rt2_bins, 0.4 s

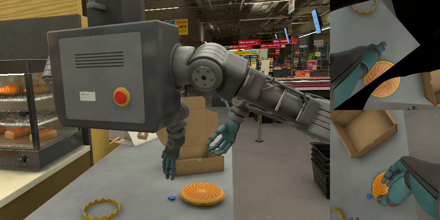R 367 -168 1009, -59 62 -52, 62 -7 -78, 31, tips 15 24 125, 21 70 126, 4 70 125, -12 70 122. L 258 -100 1007, 80 -28 -53, 33 -53 78, 29, tips 56 -104 74, 27 -143 97, 4 -153 102, -18 -142 101. Base. Camera -662 -431 1344, 90 40 -17, 40 -92 -4

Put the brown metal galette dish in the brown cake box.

0 128 128 128 128 128 128 172 128 128 128 128 128 128 128 128 128 128 128 128 128 128 128 128 128 128 177 128 128 128 128 128 128 128 128 128 128 128 128 128 128 120
